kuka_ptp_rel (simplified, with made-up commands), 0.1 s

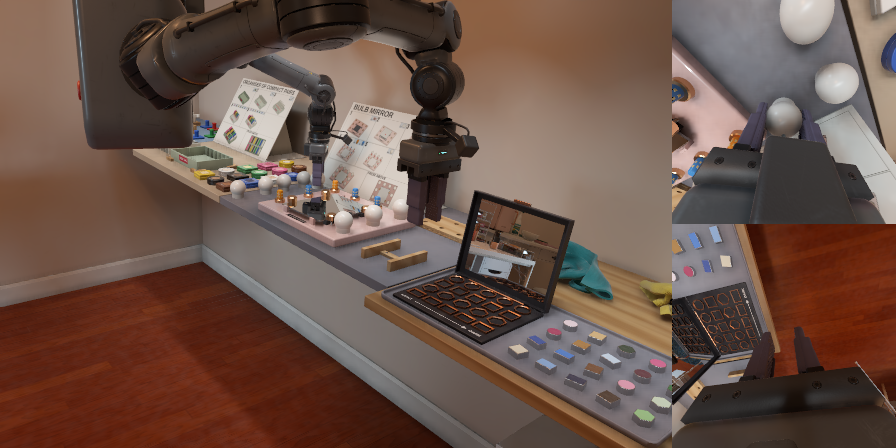R joints 129 62 -126 113 -82 15 28, 430 -371 242, 0 0 -100, -95 -32 0, 30. L joints 91 53 -124 58 -61 18 -104, 529 552 44, 0 0 -100, 40 92 0, 46. Torso joints 495. Base. Camera -4 -1192 543, 31 89 -33, 95 -31 5

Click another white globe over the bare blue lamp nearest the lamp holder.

R: PTP_REL {A1 0.03, A2 0.00, A3 0.00, A4 -0.05, A5 -0.04, A6 0.01, A7 -0.06}
L: PTP_REL {A1 1.93, A2 0.02, A3 1.00, A4 1.71, A5 -2.57, A6 -0.76, A7 2.45}
L: GRIP(36.9)
